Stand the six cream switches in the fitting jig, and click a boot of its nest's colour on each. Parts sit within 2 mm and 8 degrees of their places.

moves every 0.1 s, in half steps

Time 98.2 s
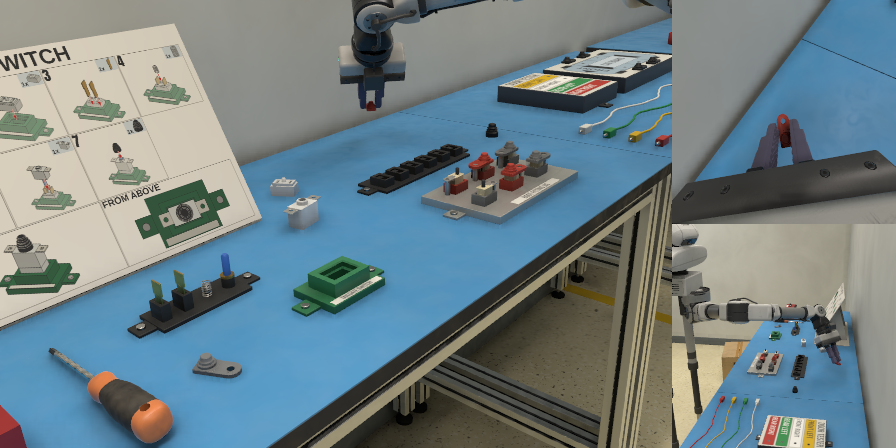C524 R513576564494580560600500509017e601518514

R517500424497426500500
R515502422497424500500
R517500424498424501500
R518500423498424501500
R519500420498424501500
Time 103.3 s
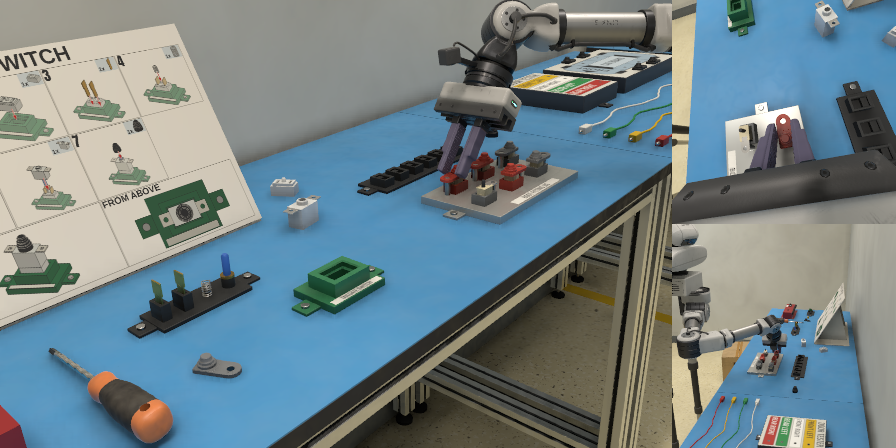C524 R536584488458580456428501570019e651544506

hold
hold
hold
hold
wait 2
R500482500
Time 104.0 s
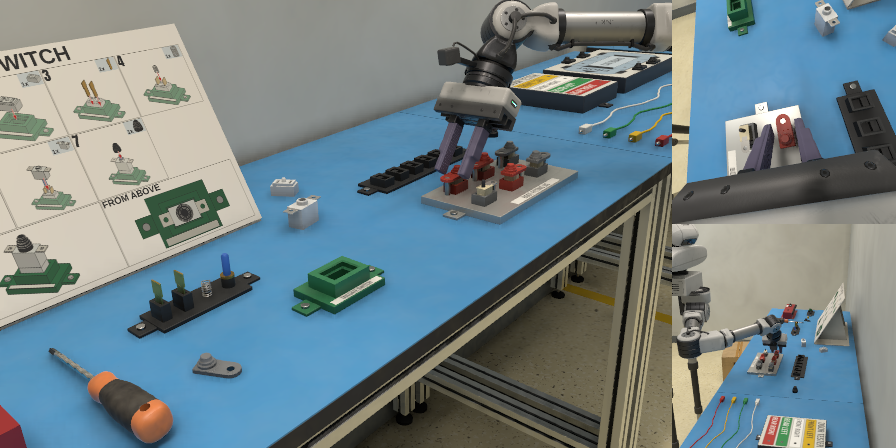C524 R536584488459580457428501570029e650544507

R498466497
R486462481
R472468458500504500500
R454478432502514499500
R441486412502524499500
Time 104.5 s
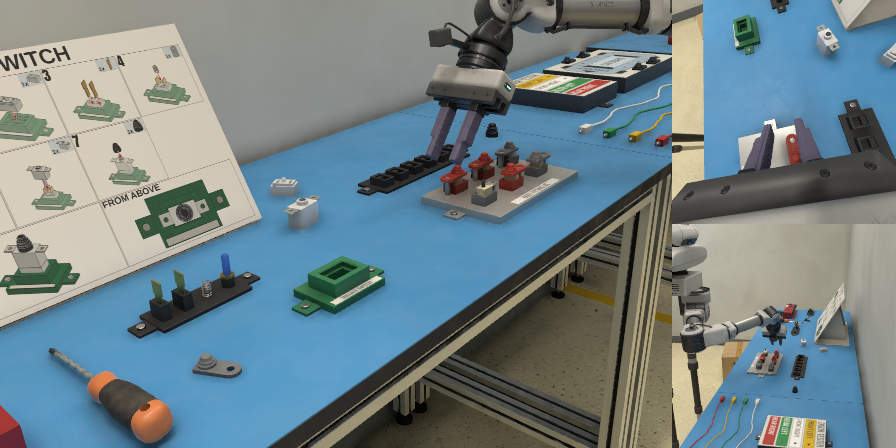C524 R531576480457581459431501573029e646537509

R432494396500532500500
R428498389500538500500
R424500387500542497500e375412521
R424500387500542497500e349420513
R424500387500542500500e326440498
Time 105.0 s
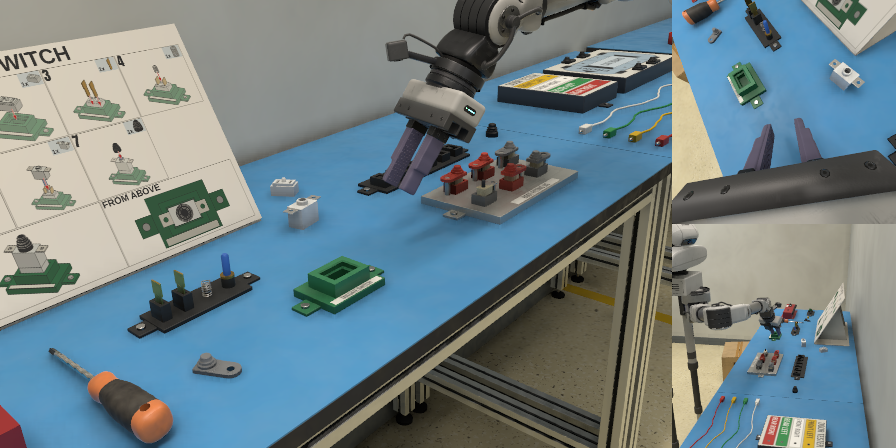C524 R512576452448582476459501591029e618518514

R425502389500542500500
R425502389502542499500
R424500387502544499500
R424500387502544499500
R425500389499542498500e323488388
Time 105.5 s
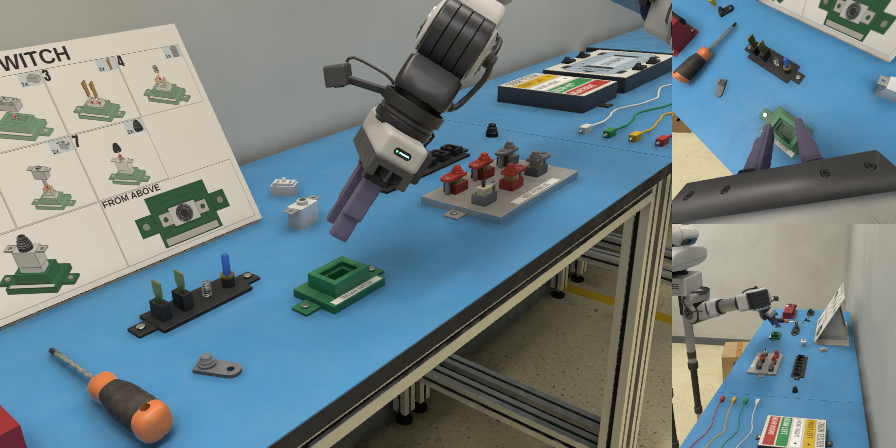C524 R492576422444582498496500600029e567511502

R425500389499542498500
R428500389500542500500
R432504396500536500500
R439510408500530500500
R450518428500520500500
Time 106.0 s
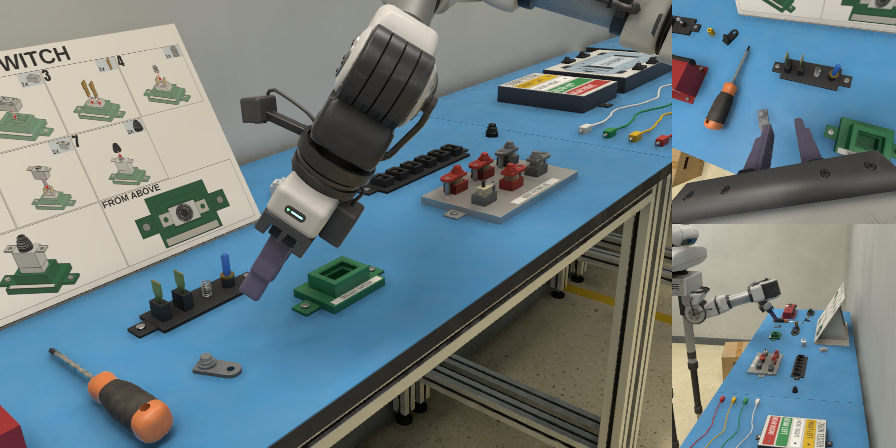C524 R473577395447583516530501595029e534511469

R460528445500510500500
R472534468500504500500
R482534486
R492524496
hold
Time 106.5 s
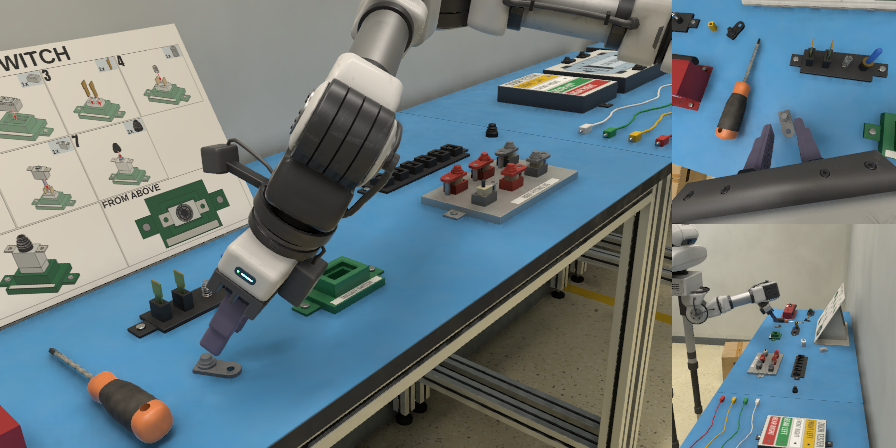C524 R467584387448583519535500594029e527517459

hold
hold
R494508502500498500500
R491518504500496500500
R486528508500494500500
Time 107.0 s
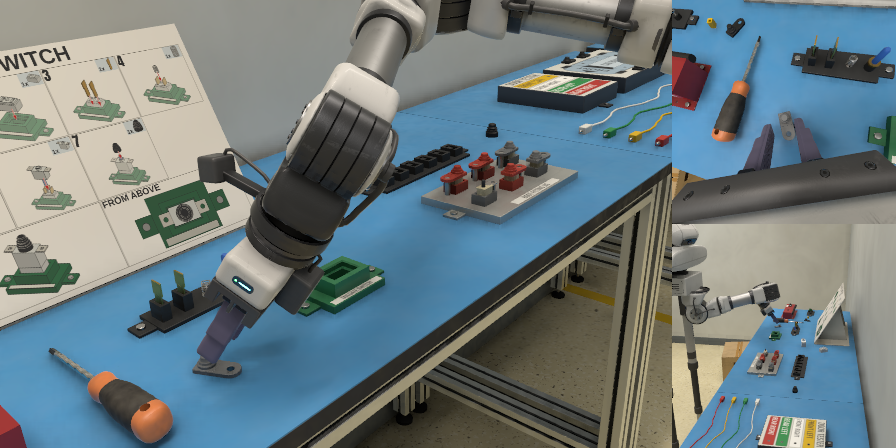C524 R465587387448583518533500594029e527518459

R484534509500492500497
R486532508
R488524504
R494514502500500500496
R498504501500500500497
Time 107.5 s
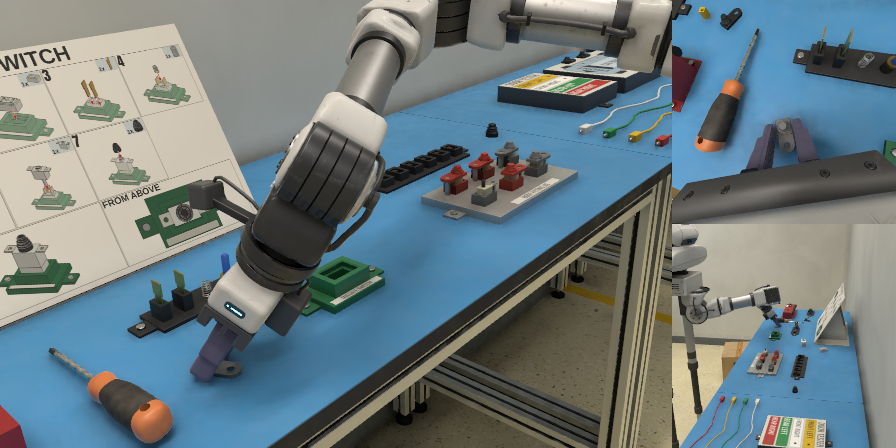C524 R463592389447583517530500595024e527522460

R500502500
R499502498500500500497
hold
R499502498500500500497
hold
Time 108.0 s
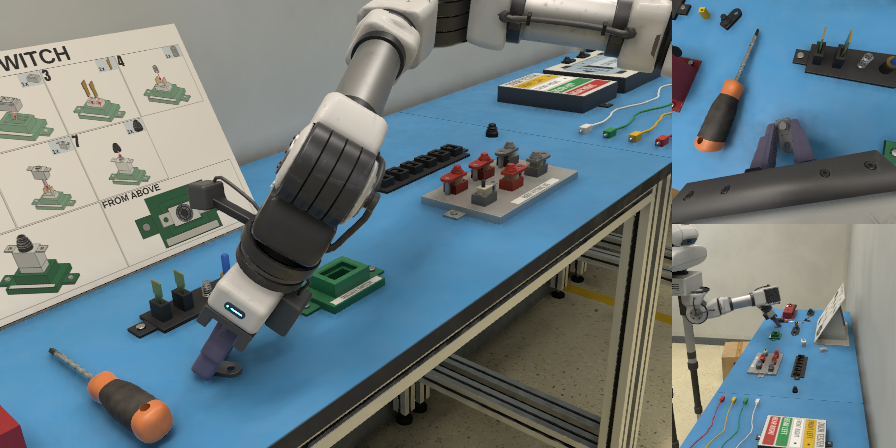C524 R462592389447583517530500595019e527522460

R500502500
R500502500497500500497
hold
hold
R500482500
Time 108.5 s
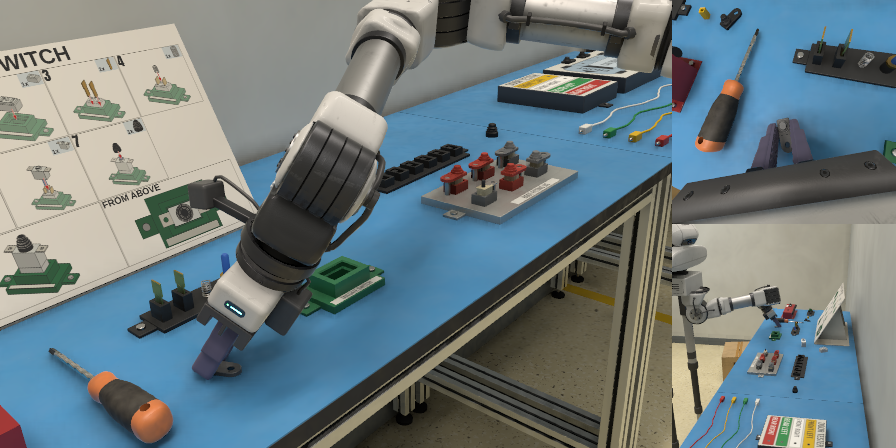C524 R463592389447583516530501595017e527522460

R501460502
R506446508500496500500
R512446513500492500500e519462523
R520452525500488500500
R529460531500484500500
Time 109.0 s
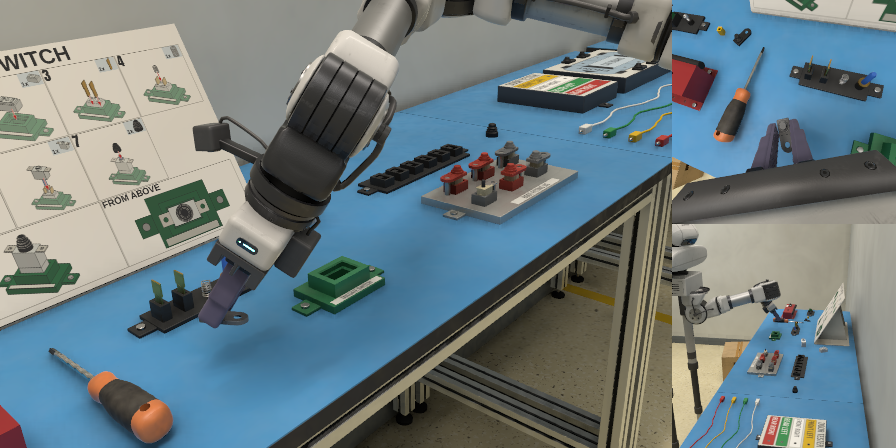C524 R466580392446583513524501597017e531514465

R539472541500480500500
R548480549500474500500
R559490561499468498500
R570494573499462498500
R580498583500458500500
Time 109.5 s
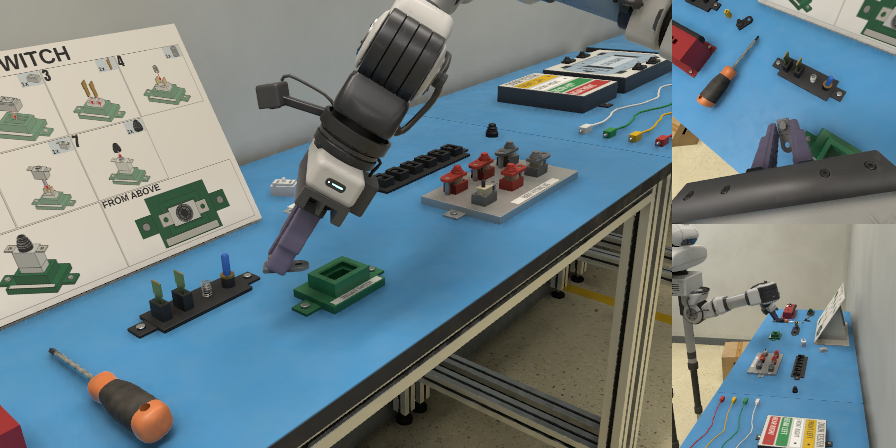C524 R481576408445583497496501600017e548511487

R586500588500454500500
R589500589499454498500
R590500590499452498500
R591500592500452500500
R590500593498452501500
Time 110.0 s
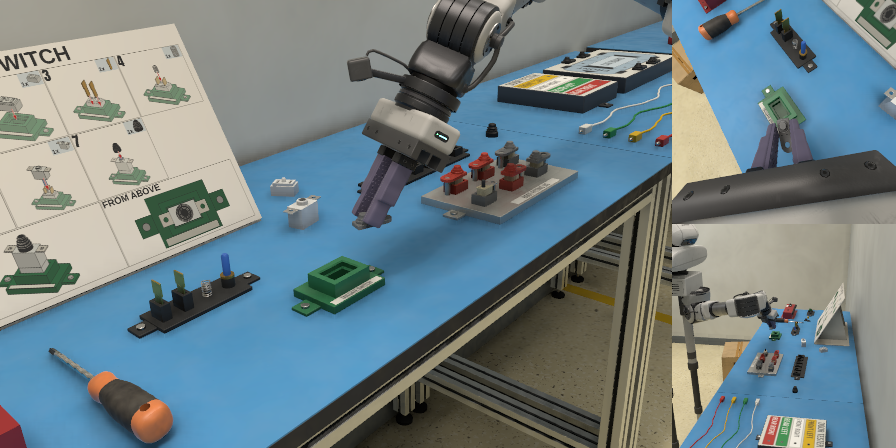C524 R504576432451583475455500589017e589514512

R588500592497454500500
R590500593499454498500
R589500596500462500500
R587500597500474500500
R587502597499486498500
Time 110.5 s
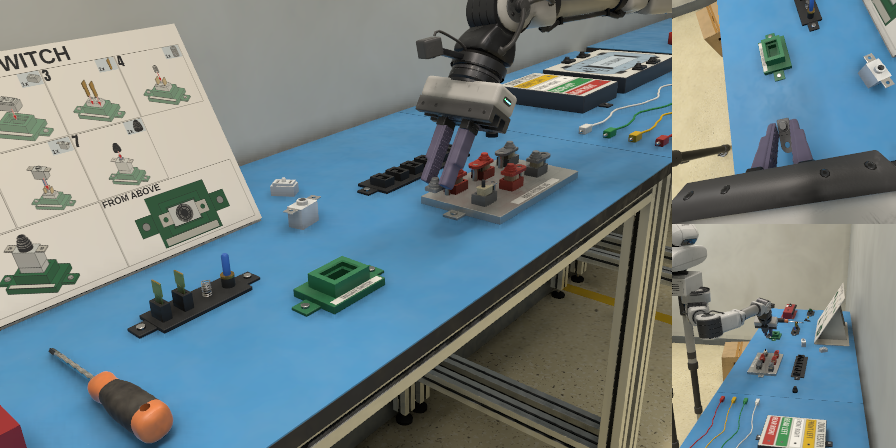C524 R528575457461583460429500570017e632527513

R586504598
R580508590
R568514577
R545524552
R524528530
